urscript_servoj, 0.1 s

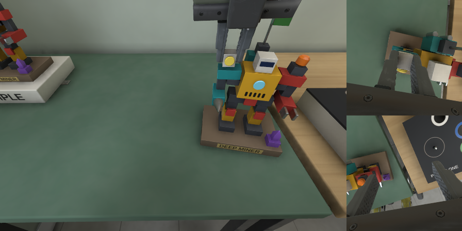R joints 144 54 -105 93 -61 105 -135, 404 -279 263, 22 7 -97, -5 -99 -9, 80. L joints 146 8 -112 97 -54 67 76, 395 -44 181, 35 -9 -93, -5 -100 8, 19. Torso joints 221. Base. Head 8 45. Camera 121 11 297, 70 10 -70, 14 -99 0
servoj([2.5213, 0.9509, -1.8401, 1.6304, -1.0722, 1.8316, -2.3634]) # right
rq_move(69) # right
servoj([2.5525, 0.1311, -1.9517, 1.6928, -0.9419, 1.1757, 1.3185]) # left
rq_move(210) # left
set_torso([0.221])
set_base([0.000, 0.000, 0.0000])
set_head([0.1412, 0.7809])

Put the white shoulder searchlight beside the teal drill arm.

servoj([2.5206, 0.9528, -1.8406, 1.6335, -1.0728, 1.8300, -2.3626]) # right
servoj([2.5586, 0.1261, -1.9678, 1.7043, -0.9371, 1.1538, 1.3207]) # left
rq_move(236) # left
set_torso([0.222])
set_base([0.000, 0.000, 0.0004])
